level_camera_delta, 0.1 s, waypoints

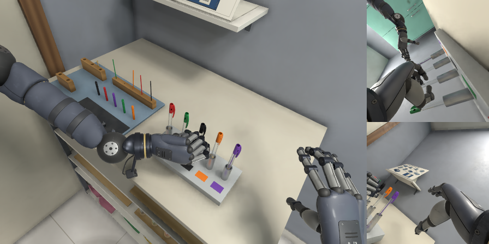R 257 372 215, -6 43 90, -3 -90 43, 96, tips 15 -12 123, 21 106 124, 4 106 125, -13 107 122, -28 104 102. L 84 442 365, 72 8 69, -70 12 71, 7, tips 18 -31 107, 18 -63 108, 6 -44 74, -10 -40 66, -21 -40 58. Base. Camera 553, 6 72 69, 100 -8 0

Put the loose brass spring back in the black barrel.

R500499500t500500500i500500500m500500500r500500500l500500500 L493500493500500499501t500500500i500500500m500500500r500500500l500500502 B500500500
